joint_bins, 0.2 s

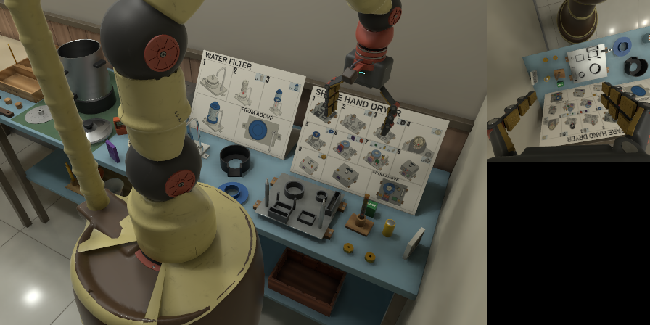R joints 13 2 30 100 0 48 -16, 520 -117 375, 0 0 -100, -3 100 0, 132. Torso joints 426. Base. Camera -252 -451 969, 55 50 -67, 66 -75 -2

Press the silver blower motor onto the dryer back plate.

115 124 133 137 128 119 123 205 128 128 128 128
